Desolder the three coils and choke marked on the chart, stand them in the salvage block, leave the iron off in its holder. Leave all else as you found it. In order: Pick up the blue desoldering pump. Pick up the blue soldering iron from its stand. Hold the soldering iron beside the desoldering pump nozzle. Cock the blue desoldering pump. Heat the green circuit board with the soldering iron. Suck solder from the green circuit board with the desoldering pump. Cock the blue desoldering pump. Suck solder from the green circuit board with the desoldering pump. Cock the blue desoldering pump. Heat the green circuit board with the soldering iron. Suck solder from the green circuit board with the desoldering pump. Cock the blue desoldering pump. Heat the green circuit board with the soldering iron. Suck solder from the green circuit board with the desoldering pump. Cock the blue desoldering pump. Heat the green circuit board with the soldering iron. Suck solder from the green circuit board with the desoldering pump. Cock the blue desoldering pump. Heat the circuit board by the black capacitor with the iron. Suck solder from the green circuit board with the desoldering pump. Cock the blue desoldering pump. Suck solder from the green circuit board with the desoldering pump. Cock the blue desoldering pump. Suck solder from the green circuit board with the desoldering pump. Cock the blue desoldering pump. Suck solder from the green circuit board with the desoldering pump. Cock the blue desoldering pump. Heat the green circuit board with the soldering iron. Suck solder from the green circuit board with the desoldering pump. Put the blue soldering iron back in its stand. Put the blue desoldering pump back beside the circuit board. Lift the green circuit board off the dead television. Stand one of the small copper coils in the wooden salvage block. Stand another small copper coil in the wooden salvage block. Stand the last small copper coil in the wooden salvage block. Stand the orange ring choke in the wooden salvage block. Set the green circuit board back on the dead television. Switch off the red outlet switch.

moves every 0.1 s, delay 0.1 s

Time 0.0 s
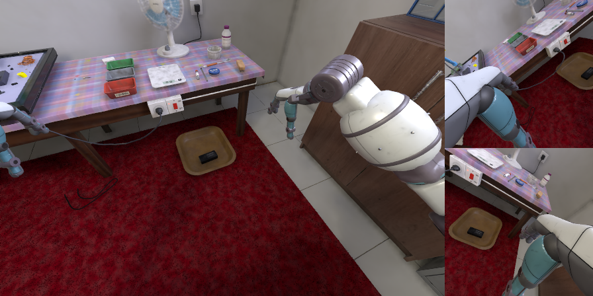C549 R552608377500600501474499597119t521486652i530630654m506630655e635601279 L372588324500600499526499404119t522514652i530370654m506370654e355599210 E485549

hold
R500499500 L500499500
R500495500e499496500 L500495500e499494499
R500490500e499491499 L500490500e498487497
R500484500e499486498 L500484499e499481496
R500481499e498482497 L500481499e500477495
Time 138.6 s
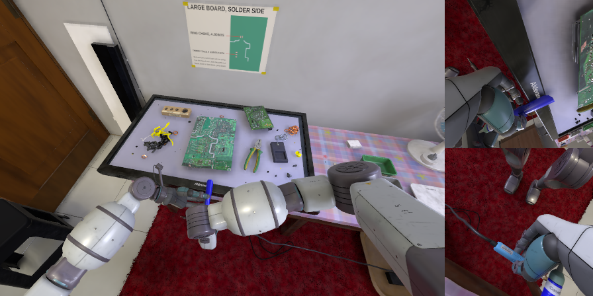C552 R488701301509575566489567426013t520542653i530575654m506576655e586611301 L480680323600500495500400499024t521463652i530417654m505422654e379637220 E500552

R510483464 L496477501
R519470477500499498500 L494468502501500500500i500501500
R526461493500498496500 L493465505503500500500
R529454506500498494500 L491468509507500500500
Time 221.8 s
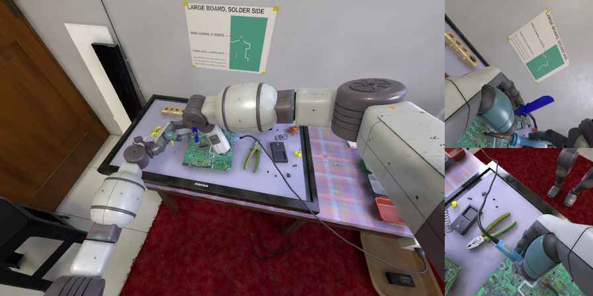C552 R503651381524571567527561426012t521542653i529575654m506575655e576565328 L465643386600502509509495401023t521463653i530418654m506421654e405646241 E500552

hold
hold
hold
hold
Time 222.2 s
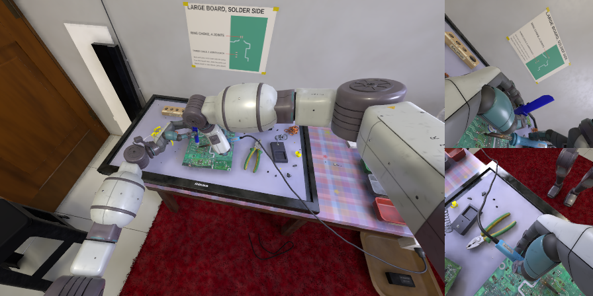C552 R503651381524571567527561426012t521542653i529575654m507575655e576565328 L465643386600502509509495401023t522463653i530418654m506421654e405646241 E500552

hold
hold
hold
hold
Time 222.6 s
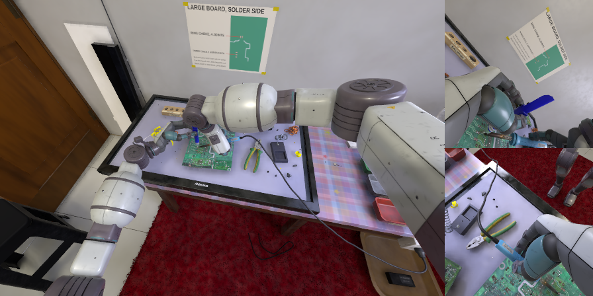C552 R503651381524571567527561426012t521542653i529575654m507575655e576565328 L465643386600502509509495401023t522463653i530418654m506421654e405646241 E500552

hold
hold
hold
hold
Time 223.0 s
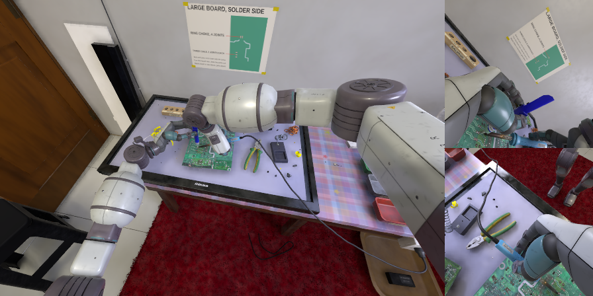C552 R503651381524571567527561426012t521542653i529575654m507575655e576565328 L465643386600502509509495401023t522463653i530418654m506421654e405646241 E500552

hold
hold
Lt500497499m500501500
hold
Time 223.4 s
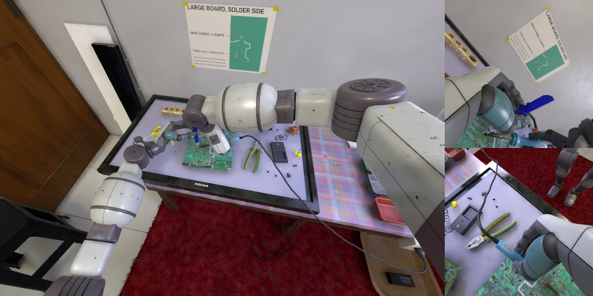C552 R503651381524571567527561426012t521542653i529575654m507575655e576565328 L465643386600502509509495401023t522463653i530418654m506421654e405646241 E500552

hold
hold
hold
hold
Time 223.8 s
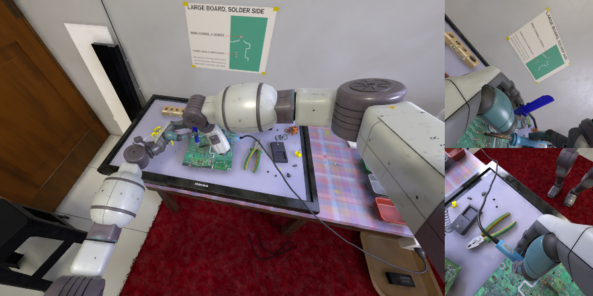C552 R503651381524571567527561426012t521542653i529575654m507575655e576565328 L465643386600502509509495401023t521463653i530418654m506421654e405646241 E500552

hold
hold
hold
hold
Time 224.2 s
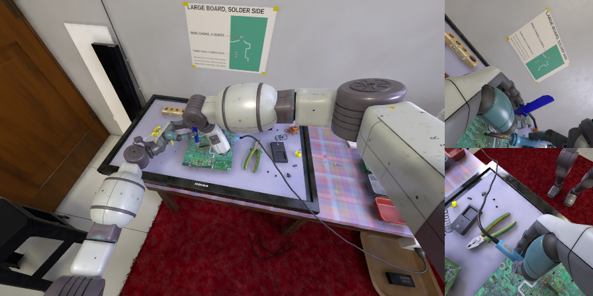C552 R503651381524571567527561426012t521542653i529575654m507575655e576565328 L465643386600502509509495401023t521463653i530418654m506421654e405646241 E500552

hold
hold
hold
hold
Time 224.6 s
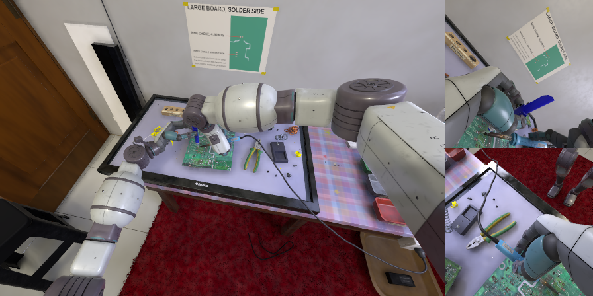C552 R503651381524571567527561426012t521542653i529575654m507575655e576565328 L465643386600502509509495401023t521463653i530418654m506421654e405646241 E500552

hold
hold
Rt497529488i500479492m500492497
hold
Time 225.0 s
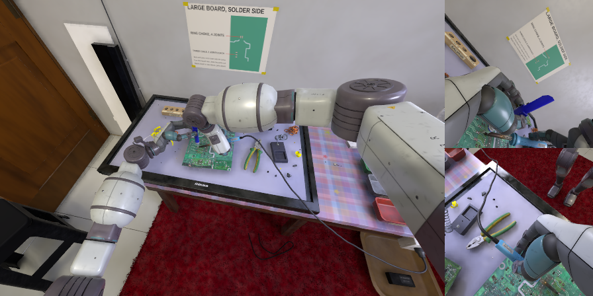C552 R503651381524571567527561426012t521542653i529575654m507575655e576565328 L465643386600502509509495401023t521463653i530418654m506421654e405646241 E500552

hold
R504499500 L499503501
R508498500 L498505502
R507498500 L499505501
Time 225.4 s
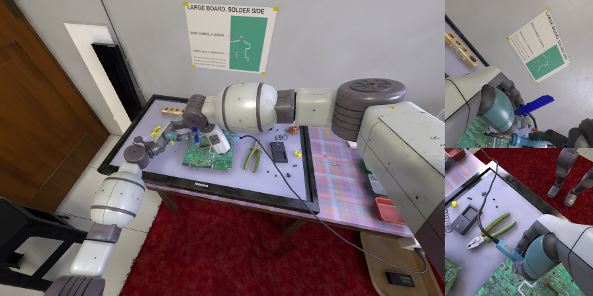C552 R504651381524571567527561426012t520542653i528575654m507575655e577565328 L465644386600502509509495401023t521463653i530418654m506421654e406646242 E500552

hold
R500499500 L500500500
hold
hold
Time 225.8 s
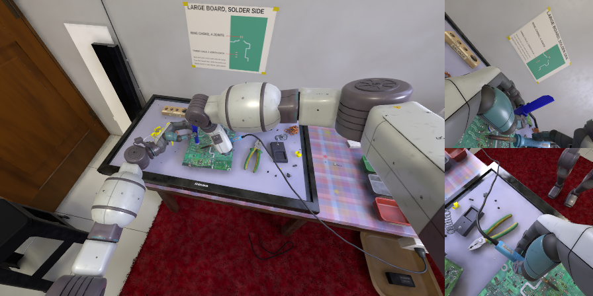C552 R505650381524571567527561426012t519542652i528575654m507576655e578564327 L465644386600501509509495401023t521463653i530418654m506421654e406646242 E500552

hold
L500500500t500495499
Lt501490498i500506499m500503500
Lt501485496i500509498m500504499
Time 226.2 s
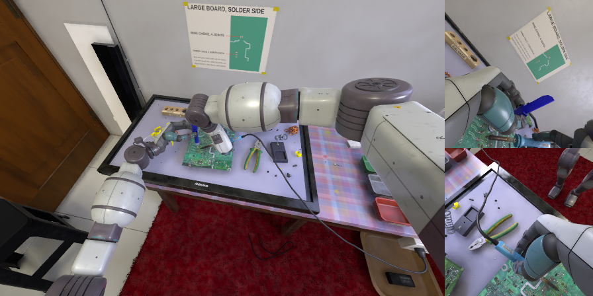C552 R505650381524571567527561426012t519542652i528575654m507576655e578564327 L465644386600502509509495401022t521462653i530418654m506421654e406646242 E500552

Li500509498m500505498
Lt501486496i500509498m500507498
Lt501487496
hold
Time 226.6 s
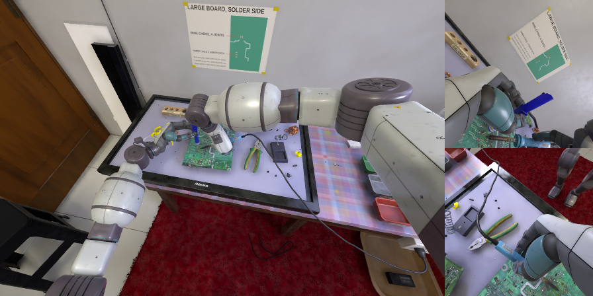C552 R505650381524571567527561426012t519542652i528575654m507576655e578564327 L465644386600502509509495401019t521460653i530420654m505422655e406646242 E500552

R502497499 L500496500
R505493498 L500489500
R509489497 L500483500
R510487497 L500481499
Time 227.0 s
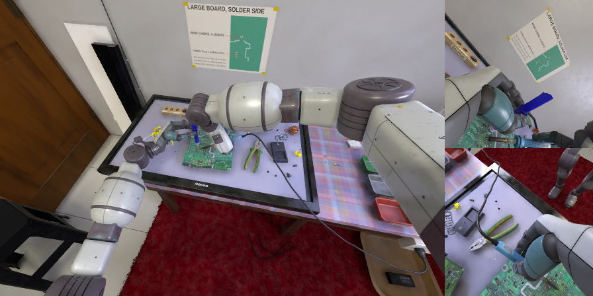C552 R506649381524571567527561426013t519542652i528575654m507576655e579564327 L465643386600501509509495401019t521460653i530420655m505422655e405646242 E500552

R508489498 L500485499
Rt501528489m500489496
hold
hold
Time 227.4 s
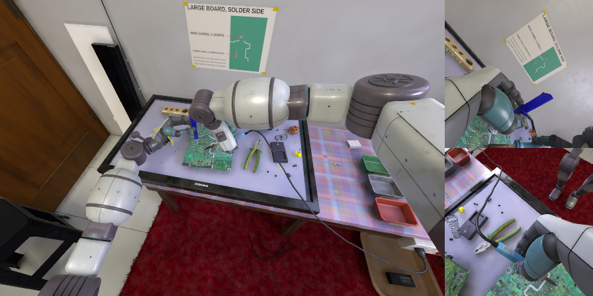C552 R509645380524571567527561426013t517543652i528575654m506577656e583562327 L465637386600502509509495401019t521460653i530420655m505422655e402645242 E500552

R500500500
R503498498 L499499498
R514488490 L493495490499500500500
R525479479t502528489e532485492 L486492481496500500500
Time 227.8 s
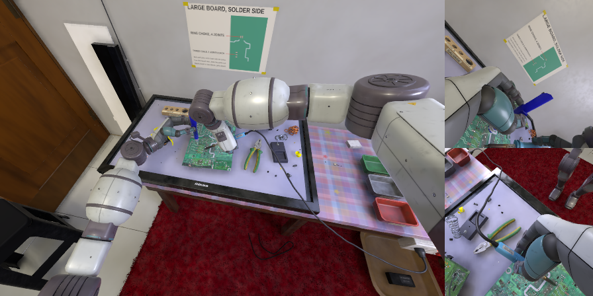C552 R510645379524571567527561426013t517543652i528575654m506577656e585561326 L465637385600502509509495401019t521460653i530420655m505422655e401645240 E500552

R525481466501501501500e537488489 L486493474492501500500
R516492456500502503500e530497489 L491497470487501500500
R506504450500502504500e524507489 L496502470484502499500
R501507448500503505500e520510489 L497504470483502499500
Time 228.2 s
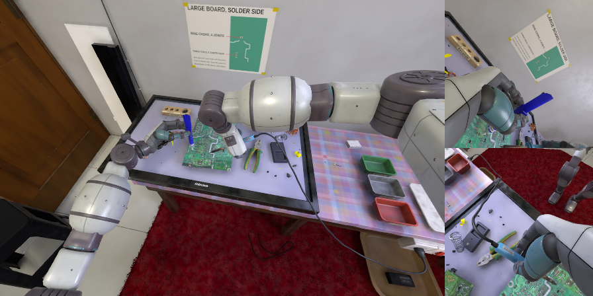C552 R517640365523571567524562426013t517543652i528574654m506577656e598559322 L460635375600503508509481402019t521460653i530420655m505422655e388641231 E500552

R499509446500503505500t504528489m500489495e517513489 L498505470482502499500
R500510445499503505500e515514489 L498504469482502500500
R499510445499503505500e513515490 L498503469482502500500
R499510445500503505500e512515490 L497504470483502500500
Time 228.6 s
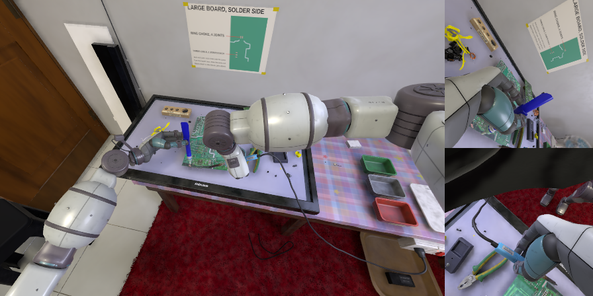C552 R517644343520572566517564425013t518542652i528575654m506577655e604564318 L459637363600503506507458410019t521460653i530420655m505422655e375634224 E500552

R499509445500503505500 L498505470482502500500
R499509446500503505500 L498504470482502500500
R499510445499502505500 L498505470482502499500
R499510445499502505500 L499506471483502499500
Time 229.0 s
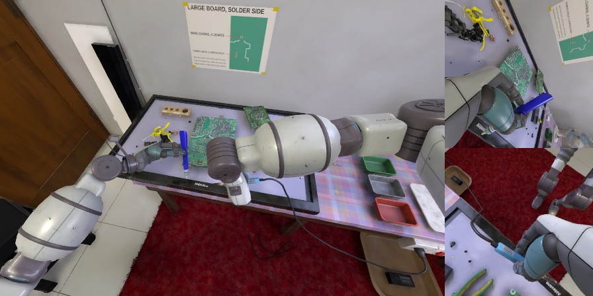C552 R517648321518573566509566425013t518542652i528575654m506577655e608571314 L458639350600504503505436423019t521460653i530420655m505422655e366626218 E500552

R498511447500503505500 L500507472483502500500
R495513450500503505500 L502509473483502500500
R489520457500502505500e492525494 L504514472482502500500
R483526465500502505500t505528489 L507519472482502499500t500487496m501507497
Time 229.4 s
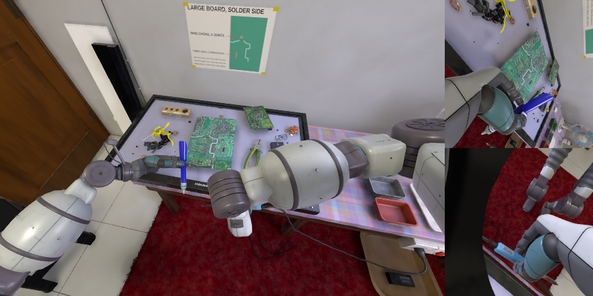C552 R515652303515574566503566425013t518542652i528575654m506577655e608579310 L458641340600504502504422438019t521460653i530420655m505422655e361622216 E500552

R476533472500502504500 L509522473482502499500
R471538477499502504500 L512525474482503500500
R469540479500502504500 L514527474482503500500
R469541480500502504500 L514527475483502500500
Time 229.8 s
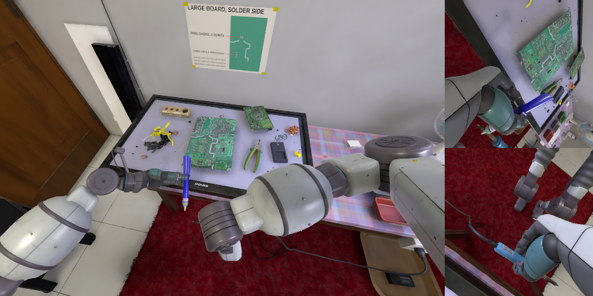C552 R505667290513575565496566425013t518542652i528575654m506577655e597595308 L463651328600502498501407462019t521460653i530420654m506422655e359620214 E500552

R469541480500501504500 L514528475482502500500
R470541481500501504500 L514528476483502500500
R475541485500501504500 L515528478484502500500
R481542490 L517527480487501500500
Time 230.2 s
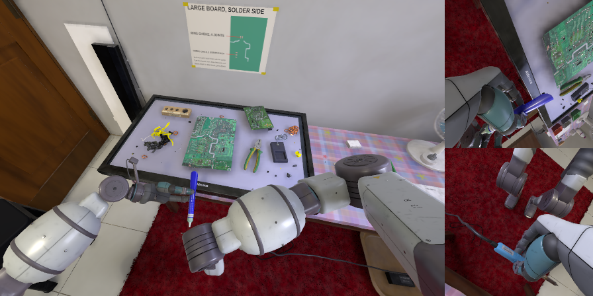C552 R493684282511575566491566426013t518542652i528575654m506577655e586609303 L468662317600501496500401486019t521460653i530420654m506422655e361622214 E500552

R487544496 L518524484490501500500
R492542501e492513491 L518523488494501500500
R496527511t506529489e498503498 L518521492
R499510520e503494504 L517520494499500501500
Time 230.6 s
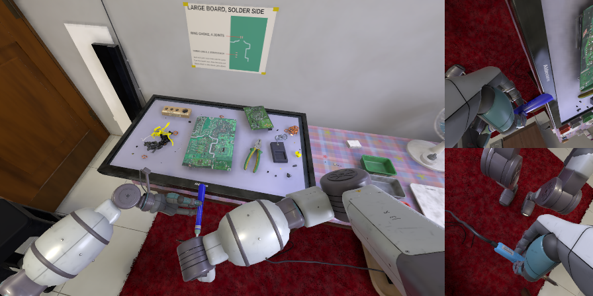C552 R488701281511575566490566426013t518542652i529575654m506577655e582615300 L476672311600499494499400498019t521460653i530420654m506422655e366626214 E500552

R501501527e506489508 L512518497
R501500528e506489508 L507515499
R501500520500500501500e504493505 L502510500
Re502497502
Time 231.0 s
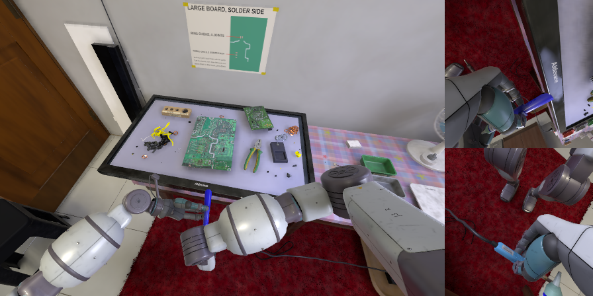C552 R488702291510575565490566426013t519542652i529575654m506577655e583611302 L480679310600500494500400499019t521460653i530420654m506422655e369629214 E500552

hold
hold
hold
hold
